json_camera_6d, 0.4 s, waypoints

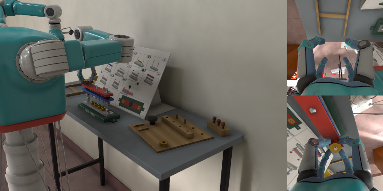R -261 -71 1373, 0 95 31, -82 -18 54, 32, tips 0 -23 122, 23 0 123, 0 23 123, -22 0 124. L -446 -214 1536, 1 95 32, 99 3 -12, 67, tips 0 40 123, 40 0 123, 0 -40 123, -41 0 123. Base. Camera 506, -1 -95 -32
{"right": {"position": [-0.261, -0.071, 1.373], "rotation": [-0.570, 0.259, -0.779, -0.821, -0.176, 0.542], "gripper": 0.032, "thumb": [0.000, -0.023, 0.122], "index": [0.023, 0.000, 0.123], "middle": [0.000, 0.023, 0.123], "ring": [-0.022, 0.000, 0.124]}, "left": {"position": [-0.446, -0.214, 1.536], "rotation": [0.120, -0.316, 0.941, 0.993, 0.029, -0.117], "gripper": 0.067, "thumb": [0.000, 0.040, 0.123], "index": [0.040, 0.000, 0.123], "middle": [0.000, -0.040, 0.123], "ring": [-0.041, 0.000, 0.123]}, "base": [0.000, 0.000, 0.000]}

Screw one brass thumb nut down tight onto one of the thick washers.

{"right": {"position": [-0.262, -0.070, 1.373], "rotation": [-0.322, 0.297, -0.899, -0.947, -0.095, 0.307], "gripper": 0.037, "thumb": [0.000, -0.025, 0.122], "index": [0.026, 0.000, 0.123], "middle": [0.000, 0.025, 0.123], "ring": [-0.025, 0.000, 0.124]}, "left": {"position": [-0.447, -0.215, 1.536], "rotation": [0.129, -0.324, 0.937, 0.992, 0.036, -0.124], "gripper": 0.067, "thumb": [0.000, 0.040, 0.123], "index": [0.041, 0.000, 0.123], "middle": [0.000, -0.040, 0.123], "ring": [-0.041, 0.000, 0.123]}, "base": [0.000, 0.000, 0.000]}
